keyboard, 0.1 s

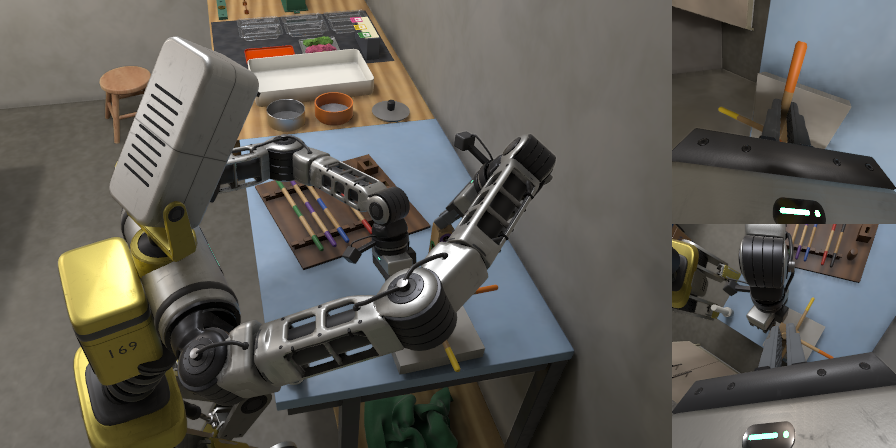R 193 687 765, -43 84 32, 59 -1 80, 8. L 119 900 746, 9 93 -36, -22 37 90, 10. Base. Camera 1005, 0 68 74, 100 0 0

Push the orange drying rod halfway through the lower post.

R> x8 L> x10
